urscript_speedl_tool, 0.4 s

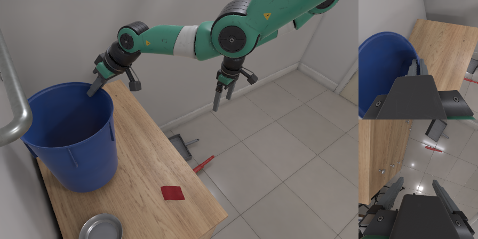R 200 615 655, 0 100 0, 66 0 75, 80. L -231 478 532, -59 80 10, 45 23 86, 7. Base. Camera 747, 4 74 67, 100 -6 0

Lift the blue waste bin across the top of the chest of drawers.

speedl(in_tool([0.000, 0.000, 0.000, 0.00, 0.00, 0.00]), a=5) # right
rq_move(0) # right
speedl(in_tool([-0.027, 0.003, 0.036, 0.00, 0.00, 0.00]), a=5) # left
rq_move(254) # left
set_base([-0.001, 0.001, 0.001])
